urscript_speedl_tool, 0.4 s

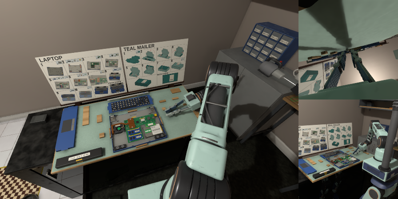R 124 645 512, -88 39 -25, 27 0 -96, 21. Base. Camera 687, 0 72 69, 100 0 0

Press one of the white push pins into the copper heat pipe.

speedl(in_tool([0.013, 0.000, 0.005, 0.00, 0.00, 0.00]), a=5)
rq_move(216)
set_base([0.000, 0.000, 0.000])
